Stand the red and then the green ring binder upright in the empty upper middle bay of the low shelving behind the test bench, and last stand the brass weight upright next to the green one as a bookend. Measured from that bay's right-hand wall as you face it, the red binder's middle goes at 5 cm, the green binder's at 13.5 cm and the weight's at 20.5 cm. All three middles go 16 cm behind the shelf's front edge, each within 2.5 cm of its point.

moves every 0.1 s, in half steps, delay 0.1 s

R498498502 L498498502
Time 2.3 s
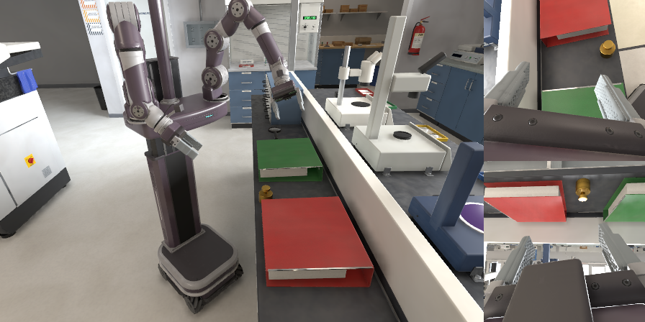C528 R461605463575566491498516599094e411500482 L549589513515569429411540520094e501494567

R502502500500492502500 L503496506500498500500
R508506497500478504500 L511492513500496498500
R517512492497458510500 L524486523500494496500
R522518486494438515500 L538480535500490496500
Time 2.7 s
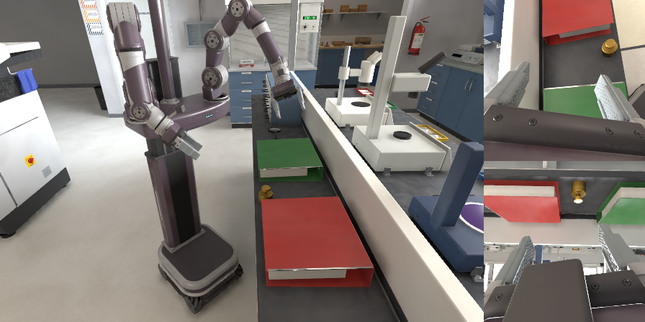C528 R463607462573568502482517597094e413501478 L551588516517569430411541518094e500494568

R524524485492422519500 L549476546502486496500
R524526483487416523500 L556472557503482494500
R520524482483414522500 L557468565503482492500
R518522482481412522500 L556466571505482493500
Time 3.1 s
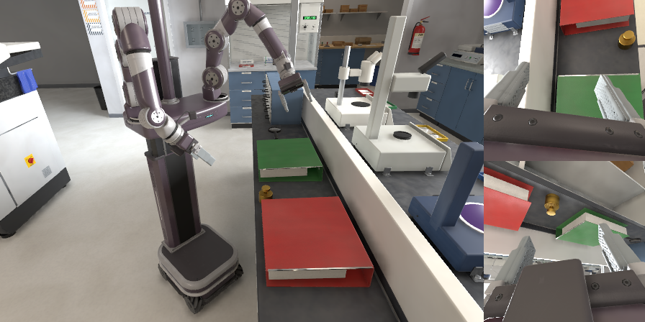C528 R469612458550580533428517568094e423505468 L563582527528569433411544509094e499492573

R516524480477412522500 L552466574505480494500
R515524476474414519500 L548468576505480494500
R515522472468416514500 L544468575505480493500
R518522470464416512500 L542468577505480493500
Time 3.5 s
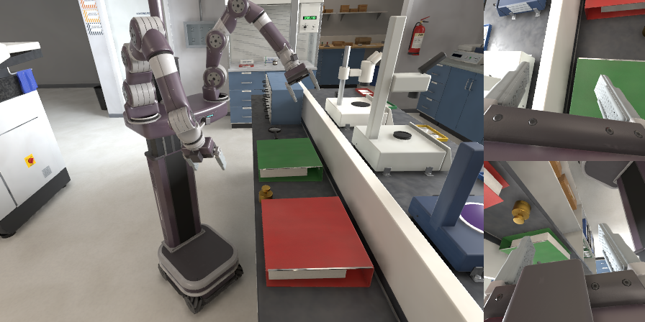C528 R473617453515591538401512508094e436511465 L573575543540570440412548498094e497491577

R520522466459418507500 L537466581507480493500
R522522464457420503500 L533466582507480495500
R526522463458420497500 L529466584507480495500
R533522459461420490500 L525466585507480495500
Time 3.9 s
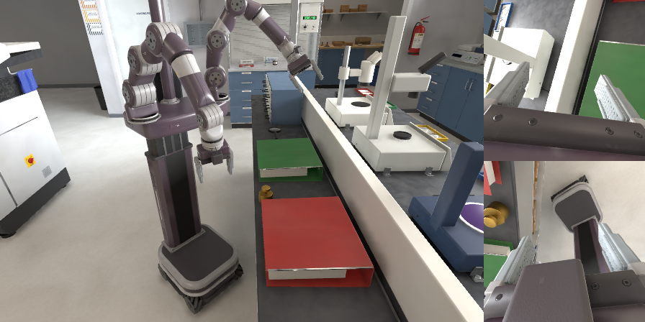C528 R478623445497599512414504448094e445514470 L580569560550570450415552488094e495489581

R537522458462422482500 L521464585507480493500
R541522458461424475500 L517464584509480493500
R541522458457424473500 L512464586509478495500
R543520457453426474500 L510464588509478495500
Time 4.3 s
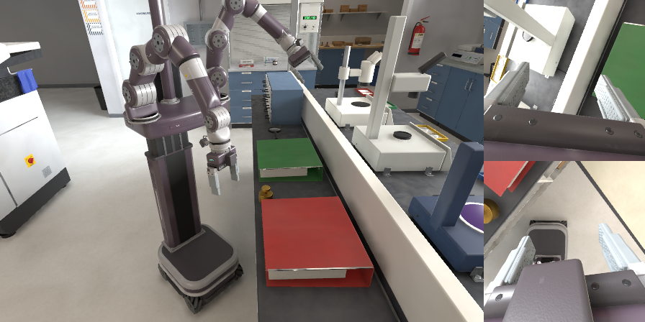C528 R488628436514598486456494411094e447516471 L584561578560570461420556478094e491488584

R537516462454438479500 L505468577507482495500
R527510471461452486500 L501474559506486497500
R521508478467462488500 L499480548504488498500
R516506480469466490500 L497480544504488498500
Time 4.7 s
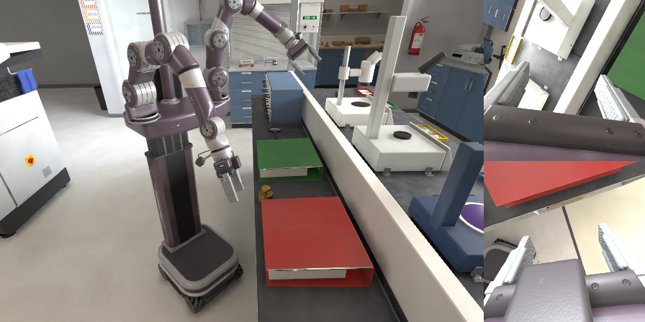C528 R496631430534589469490470405094e444524474 L585556592565570471424559472094e489487586

R516508480467466492500 L495480548504488496500
R521508476464464494500 L494478550506488497500
R523510476462462494500 L494476550506488497500
R527512473462456494500 L494474556506486497500
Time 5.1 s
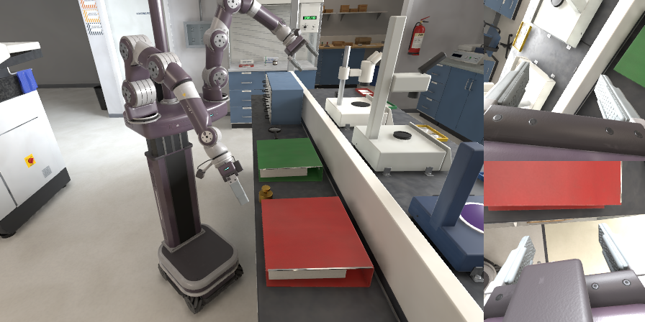C528 R502633425548577459513448416094e436540481 L584552602569570479428561468094e487486586

R534518468462442500500e506542468 L490470569506482497500e494498499
R542524465463428508500e534516429 L485466577506480497500e485496504
R542528465472424517500e549502409 L484468571506482497500e485496504
R538530470481426524500e551500407 L485474559506486497500e490498503
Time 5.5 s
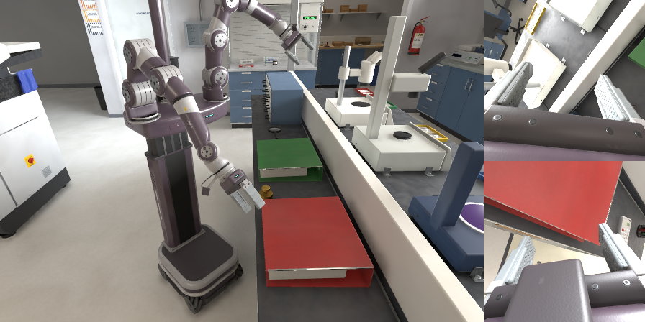C528 R512638418563571469550432447094e442546469 L582546617572569491434564462094e484486587

R531534475486432531500e551506419 L489480543506488499500e492498501
R526540481488442533500 L491486529e494498501
R520544486491460525500 L492492515502496500500e496500500
R517544494494476513500 Le498500500
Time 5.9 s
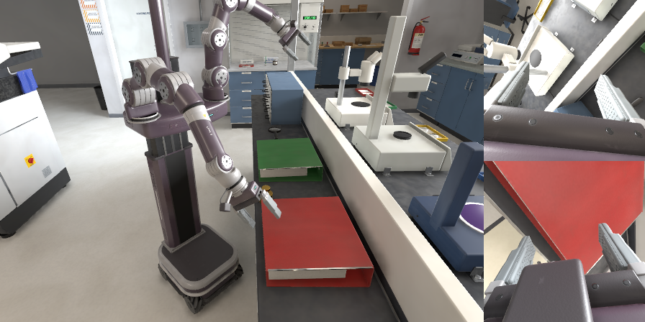C528 R519646414556582488579442480094e452550456 L580543624573569497436566460094e483485588

R512534497497490506500
R506522499
R502510500
R498502502
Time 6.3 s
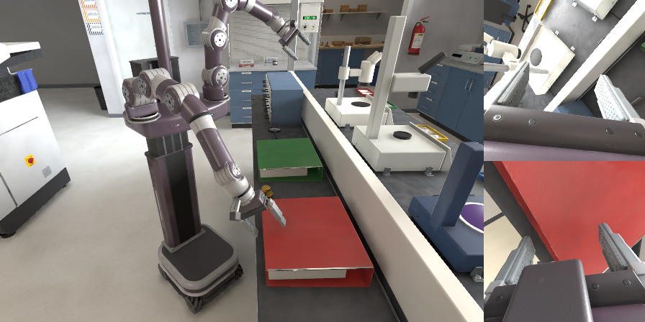C528 R521652414555583489581444484094e454556455 L580543624573569497436566460094e483485588

hold
hold
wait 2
R496496500 L496496502
R494496499 L494496501
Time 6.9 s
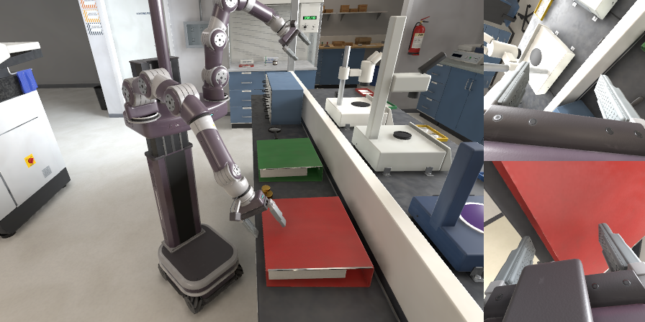C528 R521652414555583489581444484094e454556456 L580543624573569497436566460094e483485588

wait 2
R498498502
hold
R500502502
R502510500
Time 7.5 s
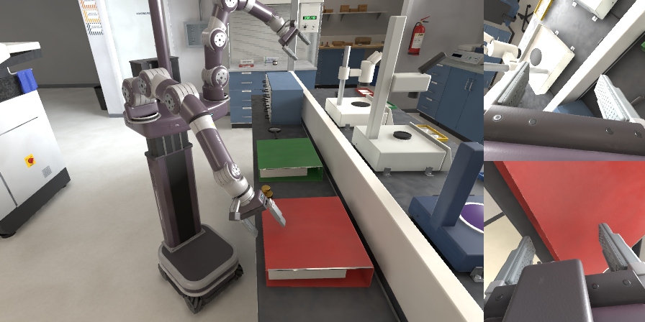C528 R521652414555583489581444484094e454556455 L580543624573569497436566460094e483485587

R506518501
R508524499
R504524498
R496522500
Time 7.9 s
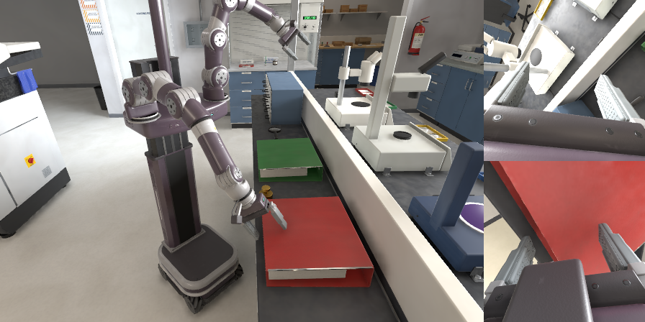C528 R523656414555583489582444484094e455561455 L580543624573569497436566460094e483485587

R478512501
R455510503
R439510503
R429510504
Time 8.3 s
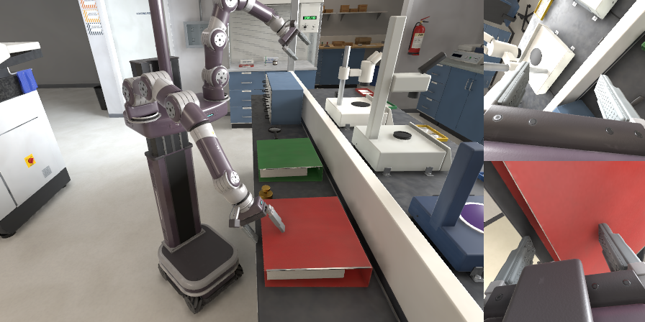C528 R518658414556582489580443484094e451560455 L580543624573569497436566460094e483485588

R425510506
R425508508
R429508508
R435506507
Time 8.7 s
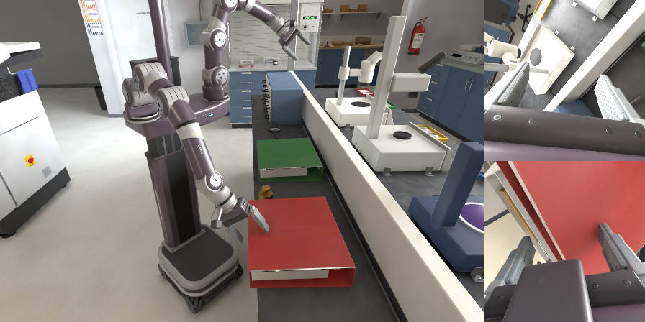C528 R505658414557581489580442484094e444556454 L580543624573569497436566460094e483485587

R447504506
R461504506
R475504503
hold
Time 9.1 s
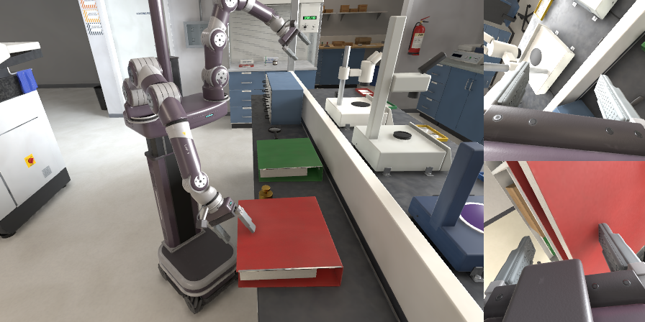C528 R497658414556582489580443484094e440554453 L580543624573569497436566460094e483485587

R490504503
hold
hold
R494498503
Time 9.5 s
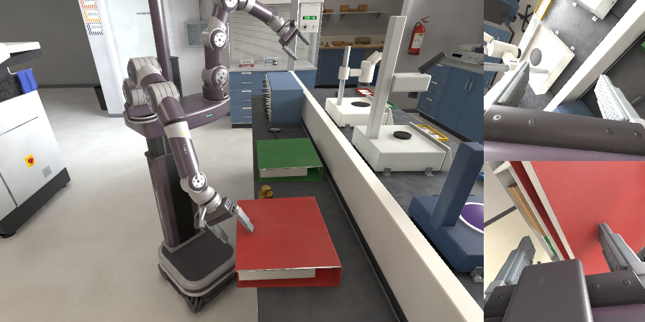C528 R496658414556582489581443484094e440554453 L580543624573569497436566460094e483485587

R494492503
R500482500
R508476499
R516480500500498500500
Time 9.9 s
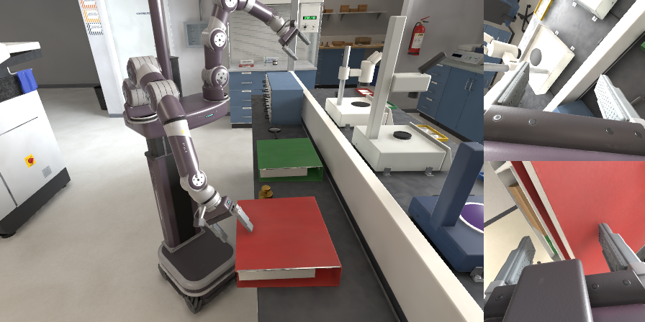C528 R496656414555583489581444484094e440551453 L580543624573569497436566460094e483485587

R518488498
R514494498
hold
hold
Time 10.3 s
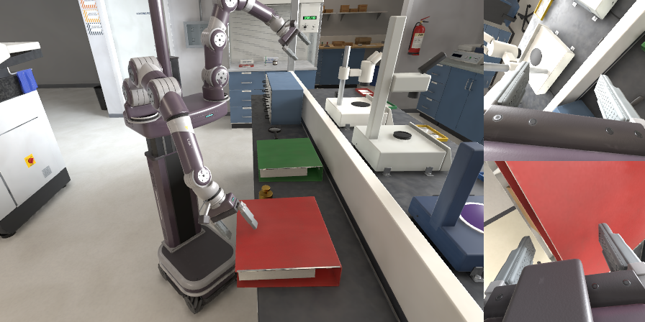C528 R500653414555583490581444484094e442550453 L580543624573569497436566460094e483485587

hold
hold
R500500500
R502504500
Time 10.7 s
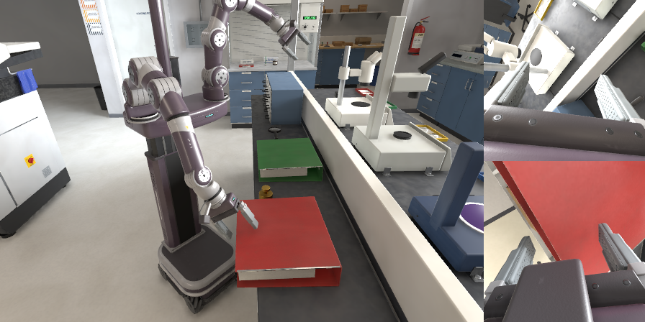C528 R500654414555583490581444484094e442551453 L580543624573569497436566460094e483485588

R502508502
R504510502
R506512503
R506514501
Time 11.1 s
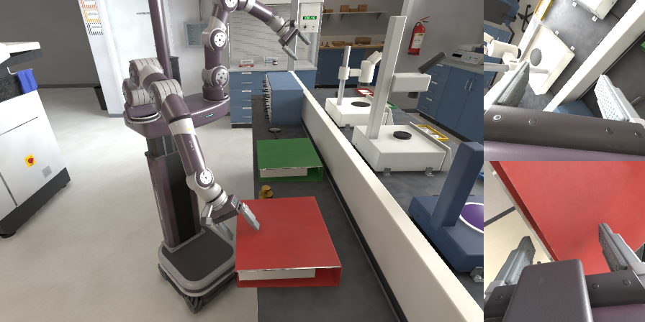C528 R501656414555583490581444484094e443553453 L580543624573569497436566460094e483485587

R502514500
R500512500
R494512501
R490514503
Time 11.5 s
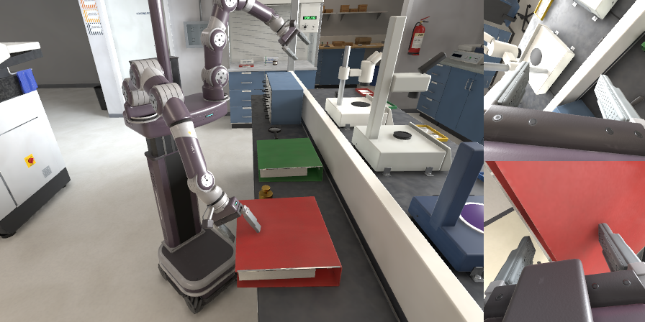C528 R502657414556582489581443485094e443555453 L580543624573569497437566460094e483485588

R480514502
R472514503
R465512504
R467512504
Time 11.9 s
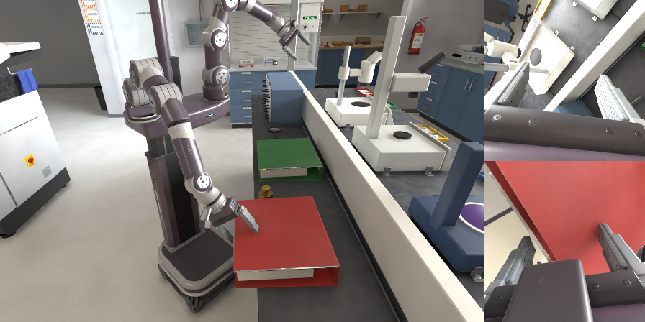C528 R499658414557581489580442485094e441555453 L580543624573569497436566460094e483485587

R473510505
R481510506
hold
R489510505
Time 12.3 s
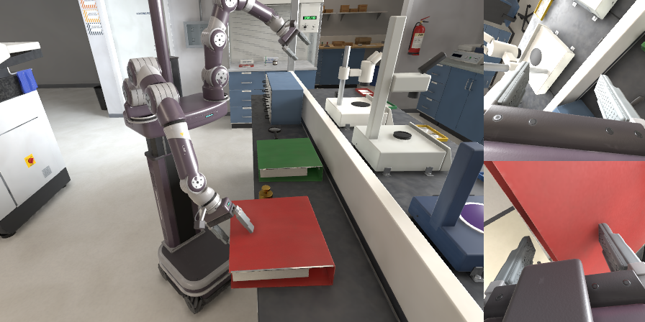C528 R496658414557581489580442485094e440554453 L580543624573569497436566460094e483485587

hold
hold
R487504505500500498500
R485498504497498490500
R486496500495498477500
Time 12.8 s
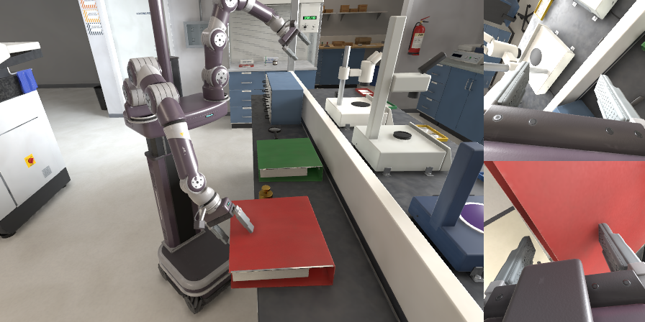C528 R495658414559580489578440484094e437555453 L580543624573569497436566460094e483485587

R488496497493498469500
R488502497492498465500
R490506497490498463500
R496506496490498461500
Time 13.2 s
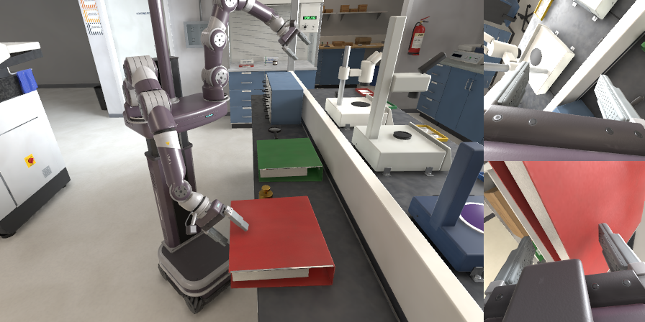C528 R494658413576564487563423489094e430564453 L580542624573569497436566460094e483485588

R502504496492500461500
R510504497492500461500
R516502498492500461500
R522500499492500461500
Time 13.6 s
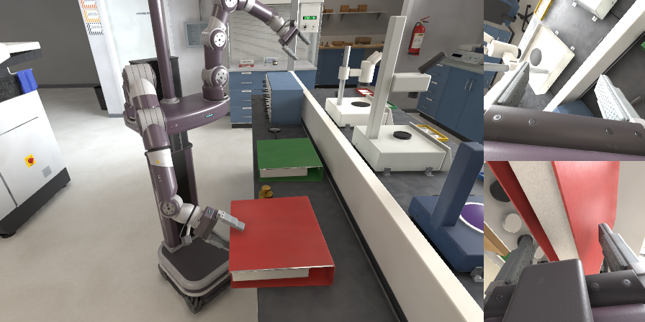C528 R495659412591540485539408494094e426580454 L580543624573569497436566460094e483485588

R528498497492500461500
R534498498492500461500
R534498498494500463500
R528498499495500469500e508578517 Le500502500
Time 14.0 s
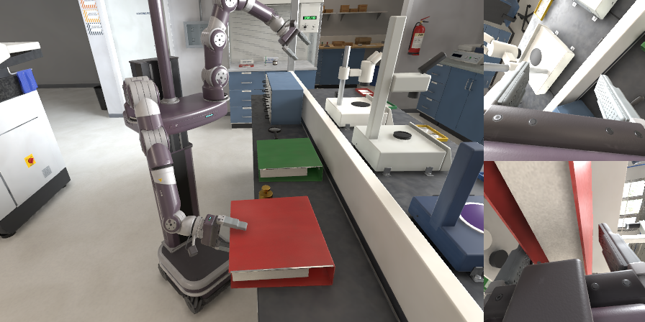C528 R502659412598512484512401498094e427598457 L580543624573569497436566460094e483485587

R520498502497502477500e507556511 Le500502500
R510498503497502488500
hold
hold
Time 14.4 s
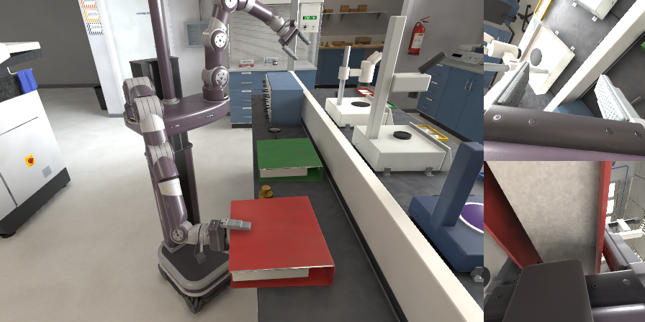C528 R506659412599499483499400500094e428606458 L580543624573569497436566460094e483486587

R498498500500500500460
R498498500500500500460
R498498500500500500460
R498496500500500500490
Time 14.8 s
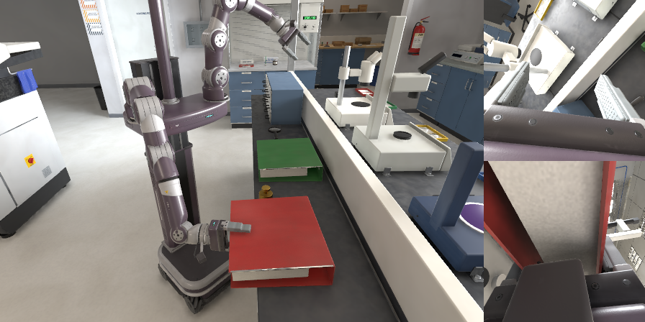C528 R506659412599498483498400500071e428606458 L580543624573569497436566460094e483486587

R498496500500500500490
R498496500500500500490
hold
hold
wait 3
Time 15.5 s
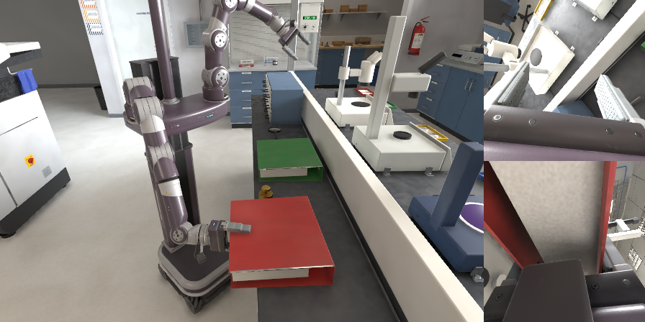C528 R506659412599498483498400500072e428606458 L580543624573569497436566460094e483486587

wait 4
R500496502
hold
R500494502
hold
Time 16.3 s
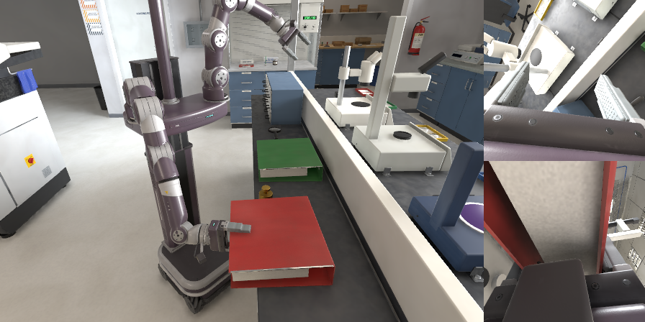C528 R506659412599498483498400500072e428606458 L580542623573569497436566460094e483486587

hold
hold
R498488502500500498500
R496476502500500496500e506480487
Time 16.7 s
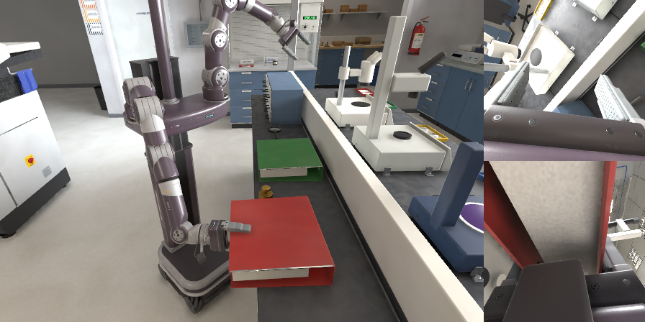C528 R506659412599499483499400500072e428605458 L580543624573569497436566460094e483486587

R490460501501498492500e505464476
R480444502500496486500
R463434504500494484500
R445428508500492486500
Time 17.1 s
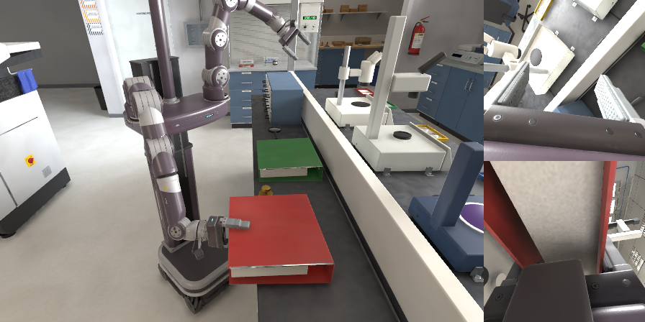C528 R503653412599499485499400500072e427594453 L580543623573569498436566460094e483485588

R426434512499490490500
R414444516499486490500
R405458525499482490500
R404468533501478490500
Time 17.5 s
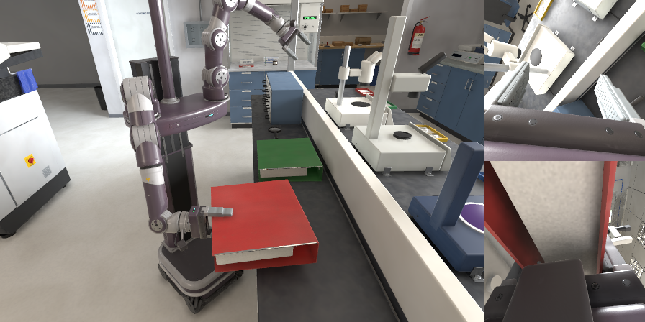C528 R487642415600498496498400500072e416582448 L580543624573569497436566460094e483485588

R403476541501476492500
R400482545501474492500
R402484549503474492500
R403488555503472490500
